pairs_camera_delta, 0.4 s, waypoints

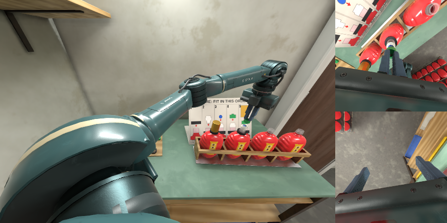R 455 278 9, 0 84 54, -56 -44 70, 110. L 372 26 512, 0 84 54, 54 45 -71, 9. Base. Head 56 32. Camera 583, 0 -84 -54

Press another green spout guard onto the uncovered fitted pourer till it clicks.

R: position x=+0 y=+0 z=+0 | L: position x=-1 y=+2 z=+2 rotation rx=+0.0 ry=+0.2 rz=-0.2 grip=-2 | base forward=+0 left=+0 turn_left=+0.0
